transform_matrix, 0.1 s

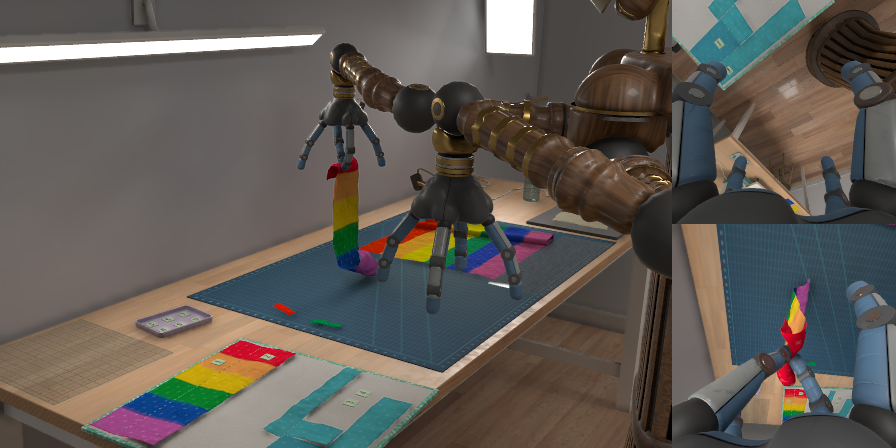R 791 -426 341, 1 0 -100, -60 80 0, 0, tips 0 4 177, 116 0 177, 1 23 176, -116 0 177. L 318 438 341, 0 0 -100, 0 -100 0, 195, tips 0 110 179, 110 0 179, 0 -110 179, -110 0 179. Camera 79 1729 787, 31 -91 -26, -95 -32 2
right matrix: -0.799 -0.601 0.005 0.791 -0.601 0.799 -0.001 -0.426 -0.003 -0.004 -1.000 0.341; gripper: 0.000; thumb: 0.000 0.004 0.177; index: 0.116 0.000 0.177; middle: 0.001 0.023 0.176; ring: -0.116 0.000 0.177
left matrix: 1.000 -0.001 -0.003 0.318 -0.001 -1.000 -0.001 0.438 -0.003 0.001 -1.000 0.341; gripper: 0.195; thumb: 0.000 0.110 0.179; index: 0.110 0.000 0.179; middle: 0.000 -0.110 0.179; ring: -0.110 0.000 0.179

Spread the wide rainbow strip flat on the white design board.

right matrix: -0.879 -0.477 -0.013 0.784 -0.477 0.879 0.015 -0.388 0.004 0.019 -1.000 0.367; thumb: 0.000 0.009 0.174; middle: 0.000 0.014 0.172
left matrix: 1.000 0.000 -0.001 0.318 0.000 -1.000 -0.001 0.438 -0.001 0.001 -1.000 0.341
